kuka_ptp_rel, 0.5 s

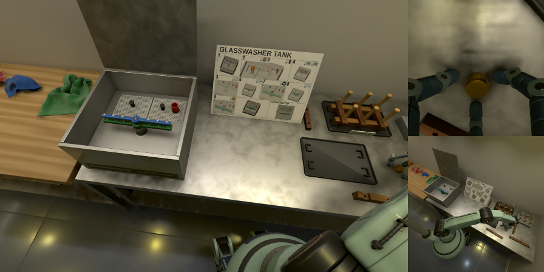R joints 67 66 58 9 54 -64, 227 -613 19, 0 0 -100, 99 -14 0, 49, tips 0 -33 147, 28 16 147, -28 16 146. Torso joints 280. Base. Head -8 58. Camera 41 200 736, 52 -7 -85, -14 -99 0

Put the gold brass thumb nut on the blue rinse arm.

GRIP(24.3)
SET_thumb({thumb_x 0.0, thumb_y 15.1, thumb_z -2.2})
SET_index({index_x -13.9, index_y -8.2, index_z -1.9})
SET_middle({middle_x 12.8, middle_y -7.2, middle_z -2.8})
